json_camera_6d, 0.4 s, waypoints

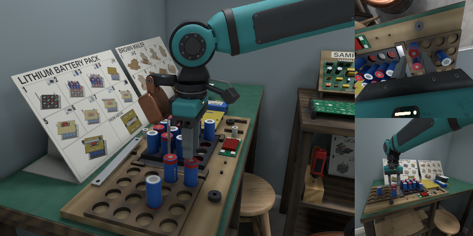R 30 65 612, 1 92 38, -32 37 -87, 40. Camera 1217, -1 -92 -38
{"arm": {"position": [0.030, 0.065, 0.612], "rotation": [0.946, 0.111, -0.303, -0.323, 0.367, -0.872], "gripper": 0.040}}

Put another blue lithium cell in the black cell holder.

{"arm": {"position": [0.031, 0.097, 0.625], "rotation": [0.946, 0.115, -0.302, -0.323, 0.364, -0.874], "gripper": 0.040}}
